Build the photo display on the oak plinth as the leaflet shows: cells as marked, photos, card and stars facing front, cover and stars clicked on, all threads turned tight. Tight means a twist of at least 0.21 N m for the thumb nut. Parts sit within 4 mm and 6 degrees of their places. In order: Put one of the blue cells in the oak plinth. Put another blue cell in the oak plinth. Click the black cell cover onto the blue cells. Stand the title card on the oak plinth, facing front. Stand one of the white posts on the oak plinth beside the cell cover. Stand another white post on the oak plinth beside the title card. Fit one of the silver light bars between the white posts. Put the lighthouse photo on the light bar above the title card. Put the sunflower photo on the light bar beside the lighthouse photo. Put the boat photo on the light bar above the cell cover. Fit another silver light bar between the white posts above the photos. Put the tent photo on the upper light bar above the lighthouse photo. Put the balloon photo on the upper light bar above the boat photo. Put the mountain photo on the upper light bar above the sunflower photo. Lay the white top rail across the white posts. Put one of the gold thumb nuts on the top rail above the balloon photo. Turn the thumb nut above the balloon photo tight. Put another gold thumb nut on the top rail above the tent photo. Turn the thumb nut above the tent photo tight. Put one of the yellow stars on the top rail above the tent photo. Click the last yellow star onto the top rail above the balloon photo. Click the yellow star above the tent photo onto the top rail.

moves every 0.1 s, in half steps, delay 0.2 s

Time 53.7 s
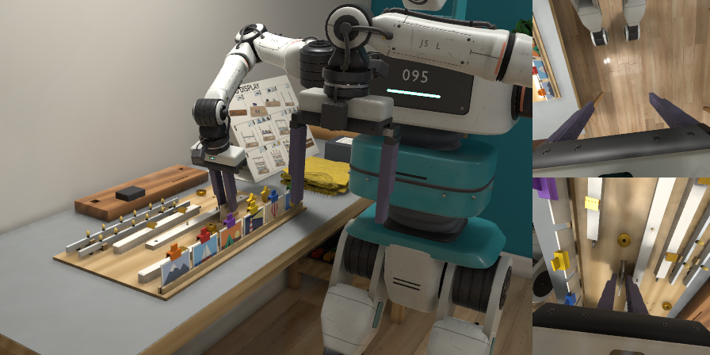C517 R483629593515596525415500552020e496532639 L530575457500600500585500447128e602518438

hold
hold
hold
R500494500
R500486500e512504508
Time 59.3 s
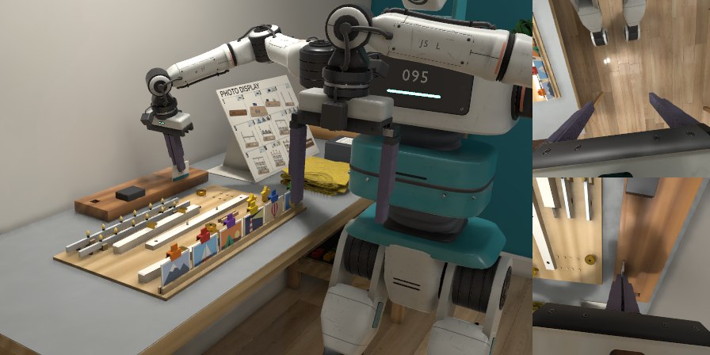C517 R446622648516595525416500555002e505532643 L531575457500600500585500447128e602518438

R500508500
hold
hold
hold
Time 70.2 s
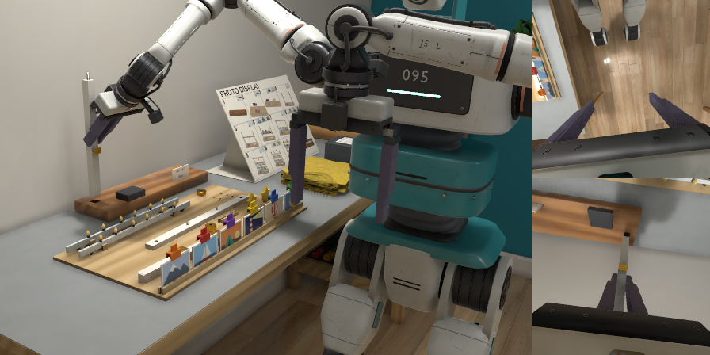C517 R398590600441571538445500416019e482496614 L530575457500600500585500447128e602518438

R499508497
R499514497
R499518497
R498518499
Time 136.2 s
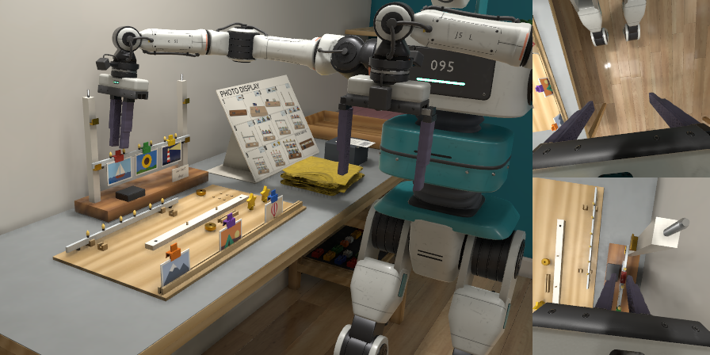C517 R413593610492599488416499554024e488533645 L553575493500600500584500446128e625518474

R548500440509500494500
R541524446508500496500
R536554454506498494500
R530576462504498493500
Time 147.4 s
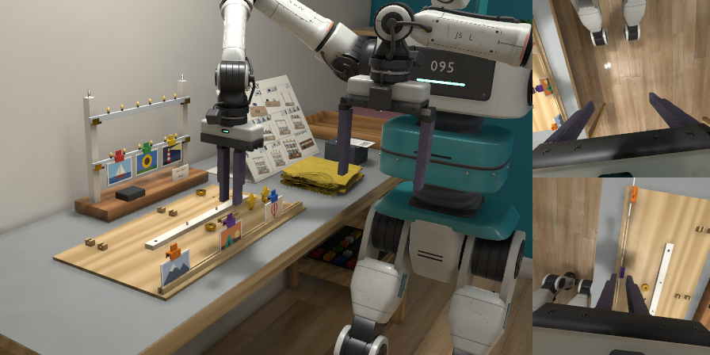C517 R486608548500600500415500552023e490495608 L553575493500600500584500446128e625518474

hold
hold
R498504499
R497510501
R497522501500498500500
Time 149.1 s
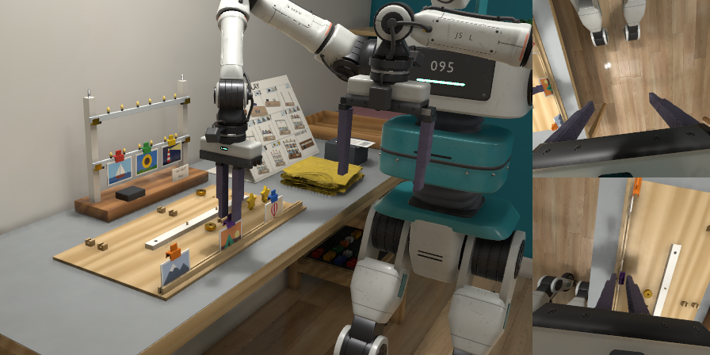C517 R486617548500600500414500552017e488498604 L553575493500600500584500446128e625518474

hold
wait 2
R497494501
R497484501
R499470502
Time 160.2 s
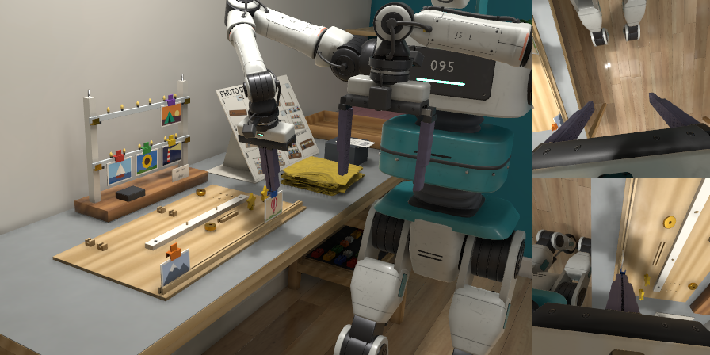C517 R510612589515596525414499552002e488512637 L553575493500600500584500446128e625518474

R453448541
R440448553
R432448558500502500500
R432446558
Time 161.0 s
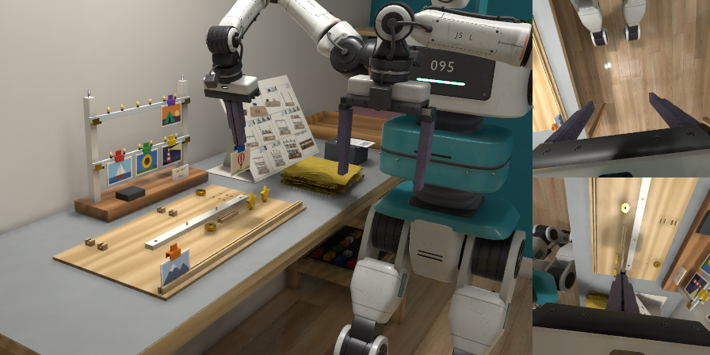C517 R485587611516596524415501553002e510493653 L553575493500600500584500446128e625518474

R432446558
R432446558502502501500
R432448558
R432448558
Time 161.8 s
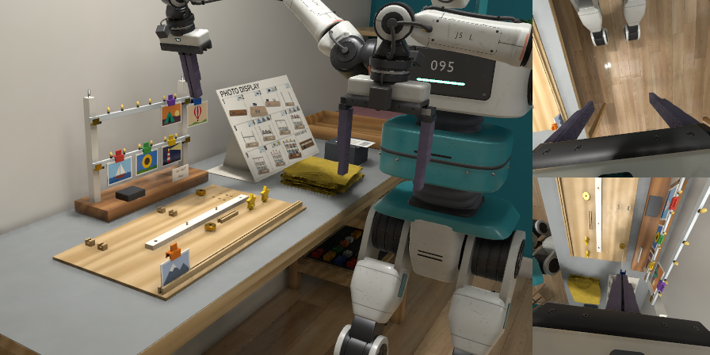C517 R455563636517596524416501554002e511492654 L553575493500600500584500446128e625518474

R455466537
R472480524e489494481
R487490513502500501500e497490483
hold
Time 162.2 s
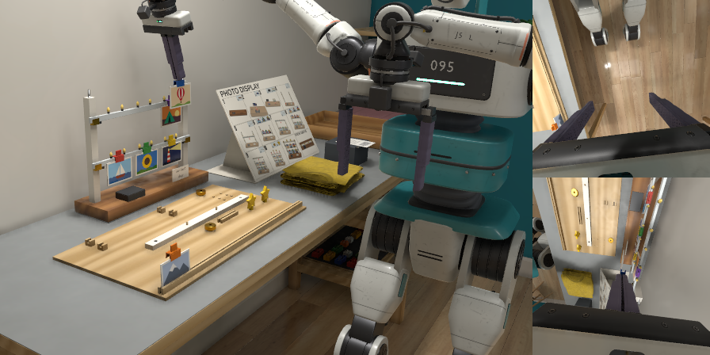C517 R445555645517596524416501554002e506493650 L553575493500600500584500446128e625518474

hold
hold
hold
B508500500
B521500500
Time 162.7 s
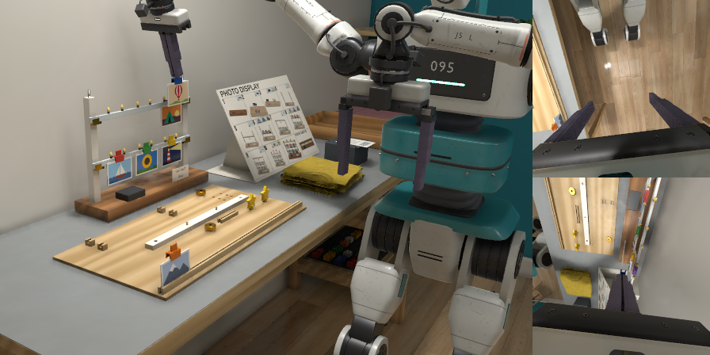C517 R445555646516595525416500554002e507492649 L553575493500600500584500446128e625518474

B536500500
B548500500
B555500500
B557500501
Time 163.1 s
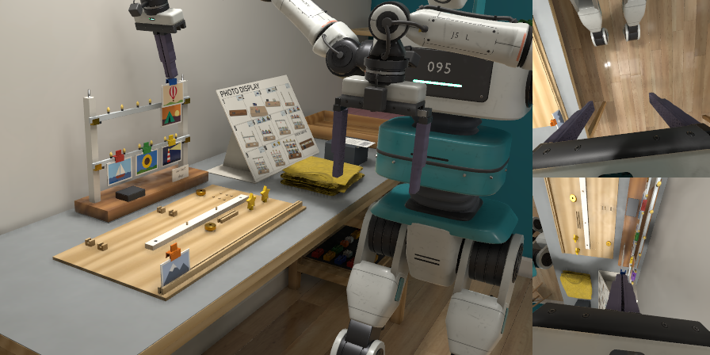C517 R441555639516596524416500554002e502492642 L549574487500600500584500446128e621518467

B554500501
R500500500 B547500500
B537500500
B523500500
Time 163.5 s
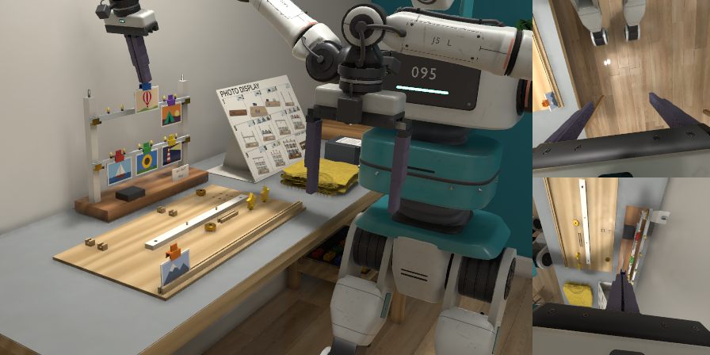C517 R426555615516595525416500554002e486492616 L534575463500600500585500447128e605518442

hold
hold
hold
hold
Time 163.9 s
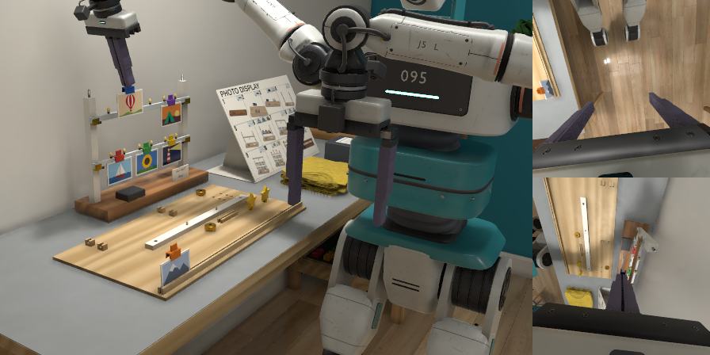C517 R421555607517595525416500554002e482492611 L529575455500600500585500447128e602518437

hold
hold
hold
R489500502
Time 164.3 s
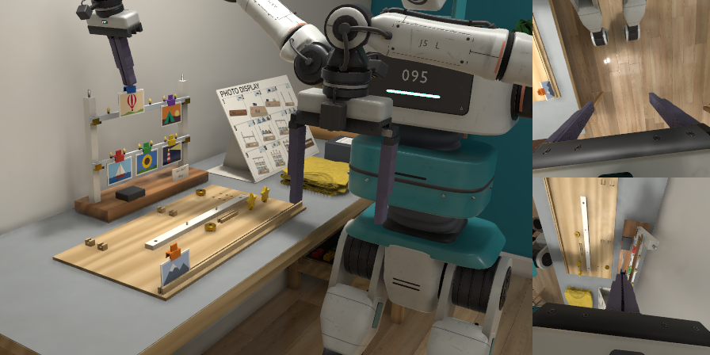C517 R421555608516595525416500554002e483492612 L530575456500600500585500447128e602518438

R477502506
R467512509
R463524511
R472536510
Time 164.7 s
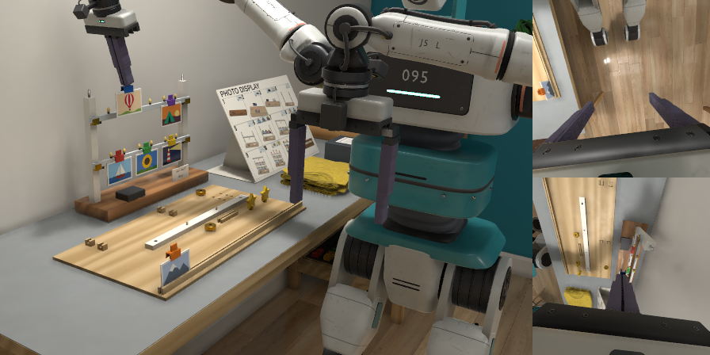C517 R419555609517595525416501554002e481494610 L530575456500600500585500447128e602518437

R483542508501500503500
R491534506
R496522502
R497510501
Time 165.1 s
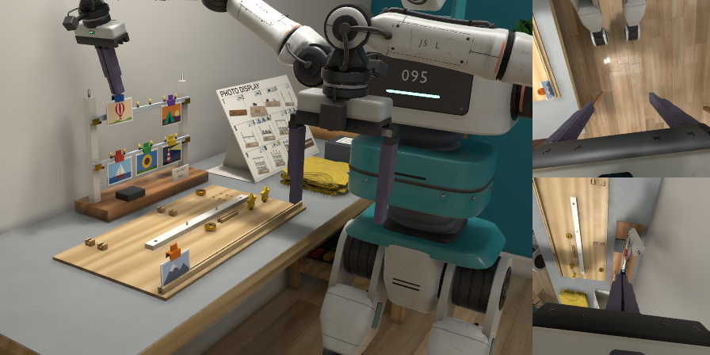C517 R413563611516596525416500554002e476499609 L530575456500600500585500447128e602518437

hold
hold
hold
R500504500
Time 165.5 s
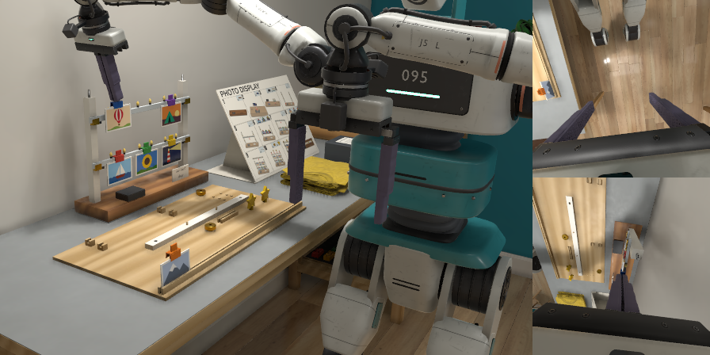C517 R412565611516596525416500554002e475500609 L530575456500600500585500447128e602518437

R499508502
R498512503501500498500
R496516502
R497518501
R499518502
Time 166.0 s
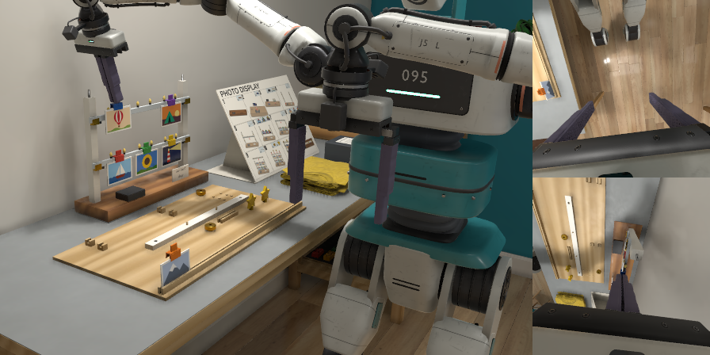C517 R412567612516595525416500554002e475500609 L530575456500600500585500447128e602518437

R497516501
R496514502
R498508503
R499504502
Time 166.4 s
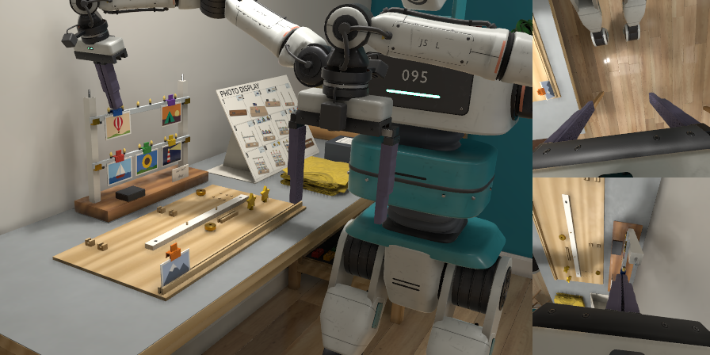C517 R411571612516595525416500554002e474502609 L530575456500600500585500447128e602518437

hold
hold
R500504500498500499515
hold
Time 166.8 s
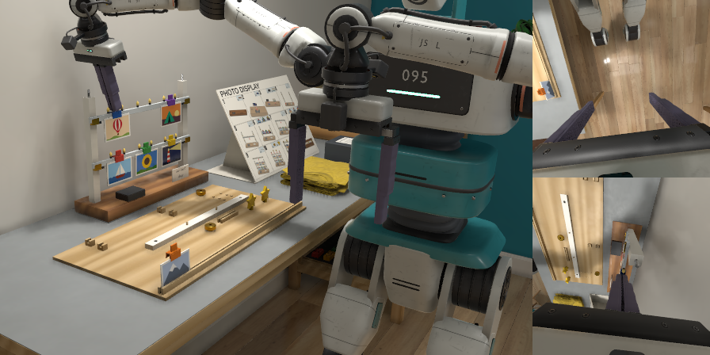C517 R411572612516595525416500554002e474503609 L530575456500600500585500447128e602518437

hold
R500502500501500498500
hold
R500500500
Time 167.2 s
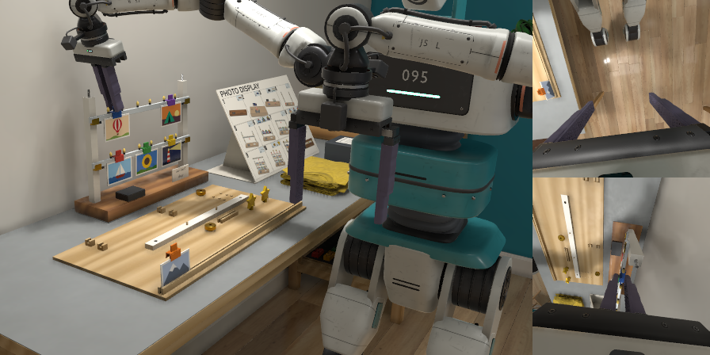C517 R411572612517595525416501554017e473503609 L530575456500600500585500447128e602518437

hold
hold
R499488497
R498476492500500500506
R505460479499500502500
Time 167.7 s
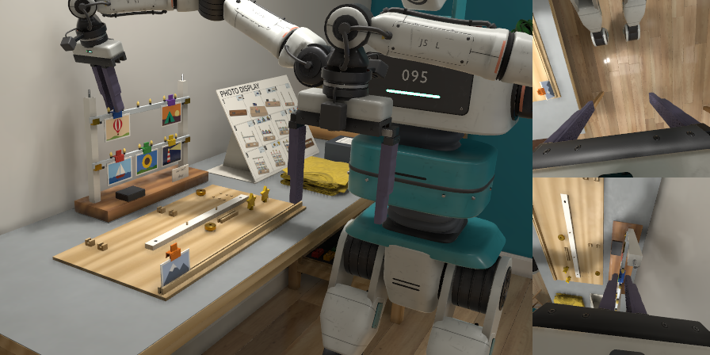C517 R411572612517595525416501554017e473503608 L530575456500600500585500447128e602518437

R513450463
R525460442496500502500
R535484427493500503500
R539512420492500504500
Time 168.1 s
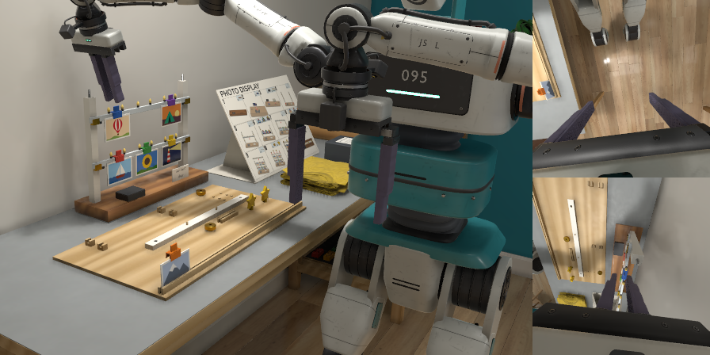C517 R413563606516596524416500554023e476498607 L530575456500600500585500447128e602518438

R541530419493500503500
R542538417493500503500
R542540417492500504500
R542540417492500504500
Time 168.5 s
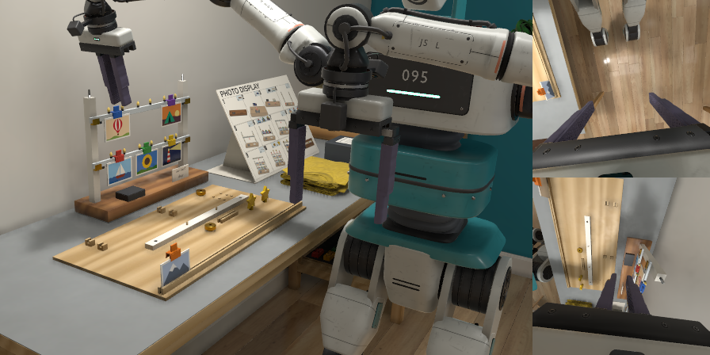C517 R421566588513597520416500554023e479495609 L530575456500600500585500447128e602518438

R541542414493500503500
R541542414492500502500
R540542416491500503500
R542540417492500504500
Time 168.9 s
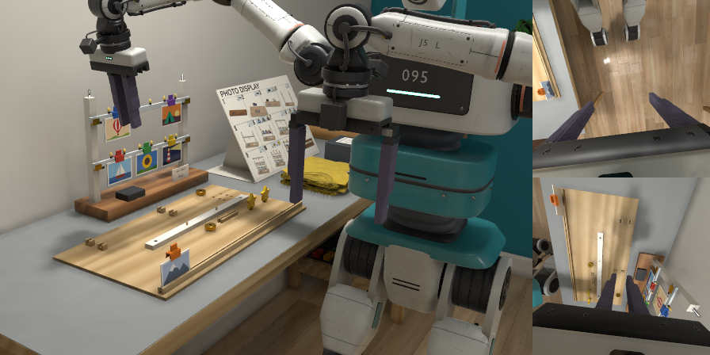C517 R431575570510598516416500554023e478495608 L530575456500600500585500447128e602518438

R542540417493500503500
R540540416492498502500
R540540416491498503500
R540540416492500504500e479500457
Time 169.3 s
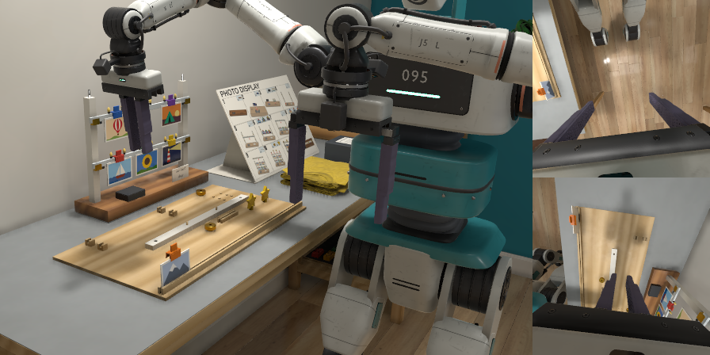C517 R439583553507599512416500554023e475496604 L530575456500600500585500447128e602518438

R540540416492500504500e480496448
R540540416492500504500
R540540416491500503500
R538540415491500503500
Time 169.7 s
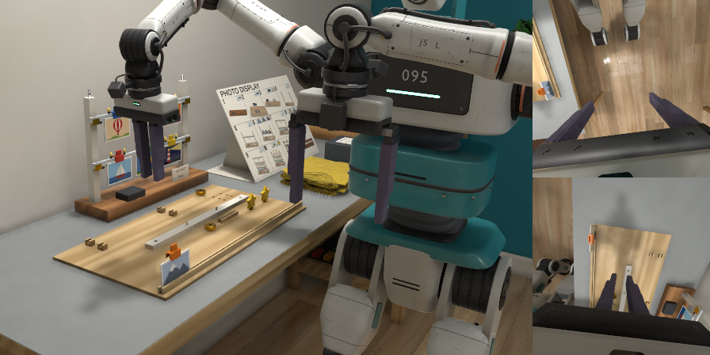C517 R449593533504600507415500553023e469496591 L530575456500600500585500447128e602518438

R537540416492498504500
R533540426493498503500
R527538439493500503500
R516530462
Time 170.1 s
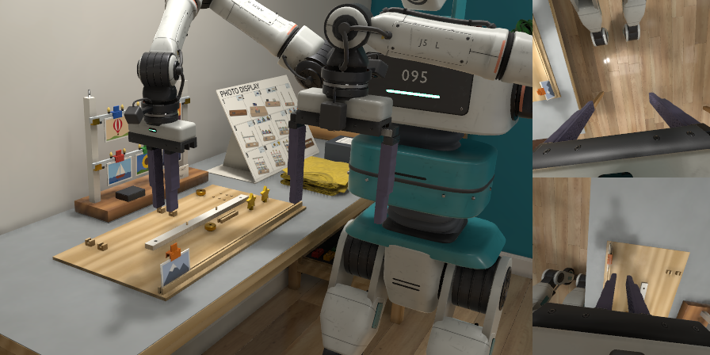C517 R458602514501600503415499552023e466495574 L530575456500600500585500447128e602518438

R505520482
hold
R498502499
hold
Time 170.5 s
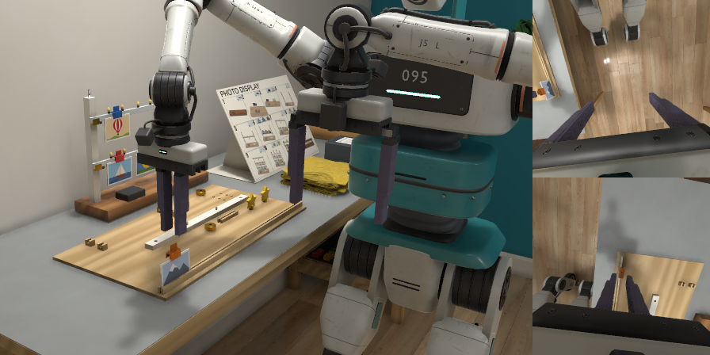C517 R461608507500600501415500553023e466496567 L530575456500600500585500447128e602518438

hold
R500504500
R499512502497498501500
R499522502
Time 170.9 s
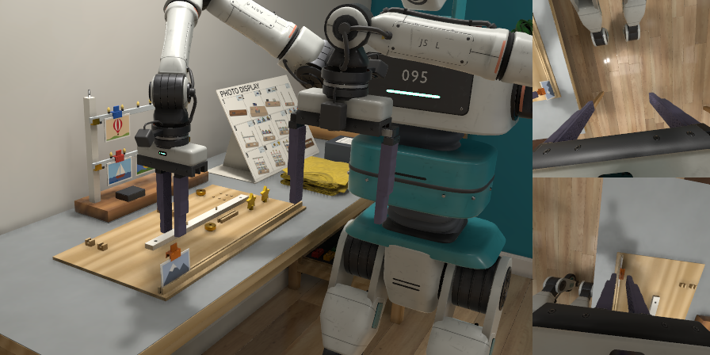C517 R461608507500600500415500553023e466496567 L530575456500600500585500447128e602518437

R501530503
R499530502
R500526500
R500518500
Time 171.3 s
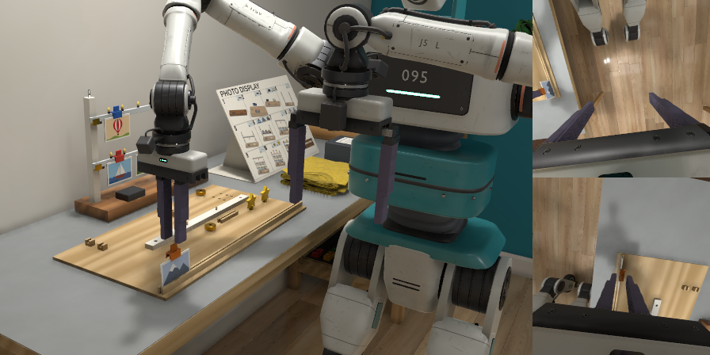C517 R461614508500600499415500552023e465498565 L530575456500600500585500447128e602518437

R500508500
R500504500
hold
hold
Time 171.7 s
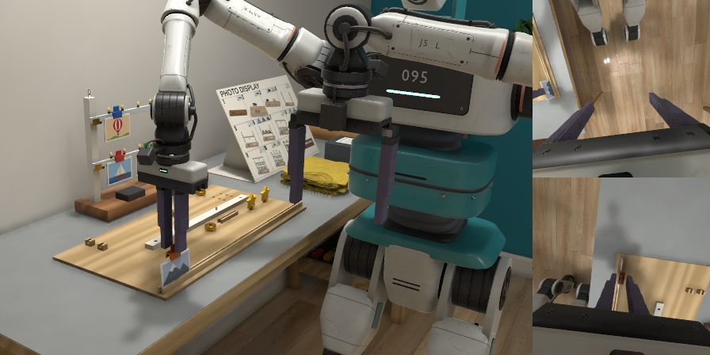C517 R461617508500600499415500552023e464499564 L530575456500600500585500447128e602518437

R500498500500500500477
hold
hold
hold
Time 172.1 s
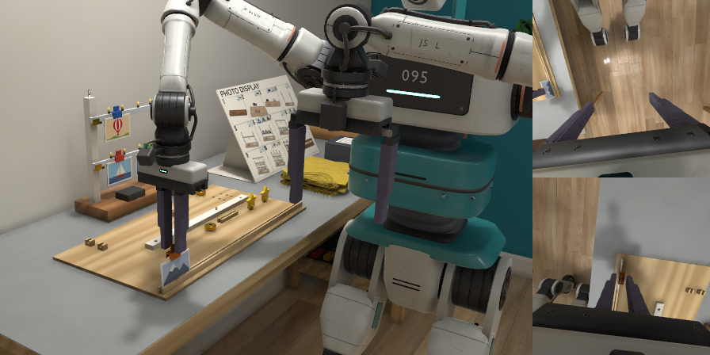C517 R461617508500600499415500552023e464499564 L530575456500600500585500447128e602518437

hold
hold
hold
hold
R497494501
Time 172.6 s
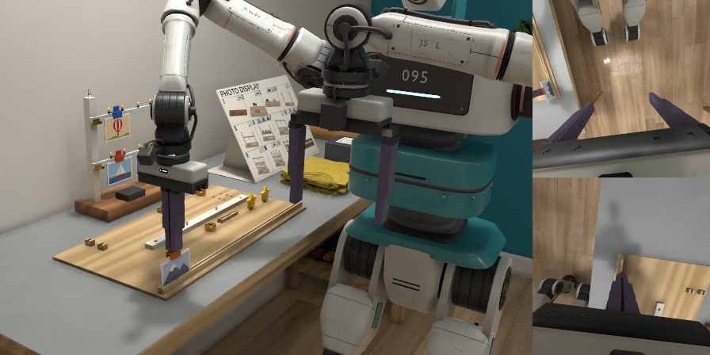C517 R461617508500600499415501552002e464499564 L530575456500600500585500447128e602518437

R499486502
R499472502
R499462504
R495458518
R490458537
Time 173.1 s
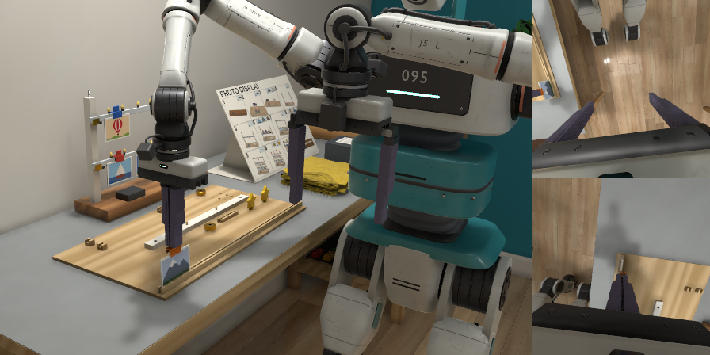C517 R461612508500600499415500552002e465497568 L530575456500600500585500447128e602518437

R483460561
R477462581
R476462590
R476462592
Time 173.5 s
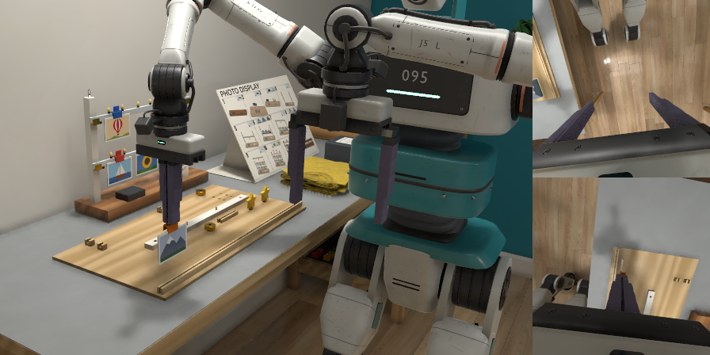C517 R458603518500600498415501552002e468496586 L530575456500600500585500447128e602518437

R476464592e540492583
R476464592504502501500
R476462592
R475462594
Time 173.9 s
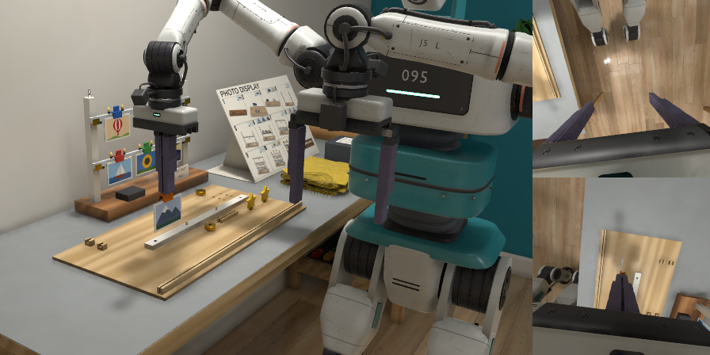C517 R453596536500600498415501552002e473497602 L530575456500600500585500447128e602518437

R473460593
R473460593
R473462593
R475462594
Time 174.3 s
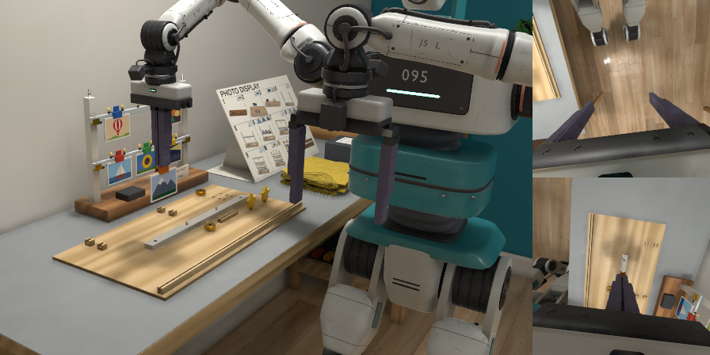C517 R448588556500600498415501553002e486492615 L530575456500600500585500447128e602518437

R475460594503502499500
R473460593
R474462591e532520534
R474462591e526524532
